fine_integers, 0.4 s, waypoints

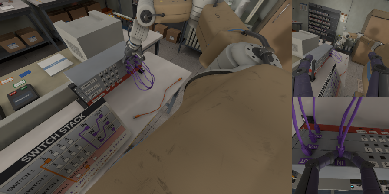R 500 -399 1007, 49 1 -87, -2 100 0, 6, tips 0 -11 145, 0 12 145. L 316 180 1325, 20 -98 -7, -93 -21 30, 126, tips 0 75 146, 0 -74 147. Base. Head -50 56. Camera 59 -54 1415, 36 -43 -83, -77 -64 0
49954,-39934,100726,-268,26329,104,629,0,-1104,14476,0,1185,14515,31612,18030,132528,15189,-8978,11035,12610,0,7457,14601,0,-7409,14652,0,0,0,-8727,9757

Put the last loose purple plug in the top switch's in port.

50090,-39881,100773,-205,26234,162,0,0,1712,12752,0,-2924,11561,31844,18005,132476,15196,-8975,11034,12610,0,7458,14601,0,-7410,14652,67,17,6,-8725,9756
